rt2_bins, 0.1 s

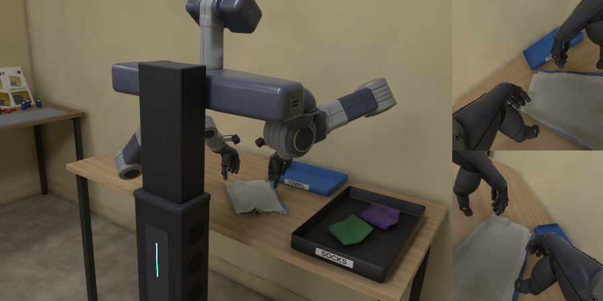R 443 18 89, -3 6 -100, 77 63 1, 65, tips 15 7 124, 21 87 125, 4 86 125, -13 87 122, -28 89 109. L 390 178 90, 4 -7 -100, -100 -7 -3, 51, tips 15 -14 125, 21 -80 125, 4 -80 126, -12 -81 121, -27 -83 110. Base. Camera -788 -641 661, 77 55 -32, 59 -81 3

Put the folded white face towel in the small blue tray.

0 131 130 127 128 129 141 83 128 128 128 128 128 128 128 128 128 128 128 128 128 128 128 124 125 127 127 129 140 118 128 128 128 128 128 128 128 128 128 128 128 128 128 128 128 128 128 128
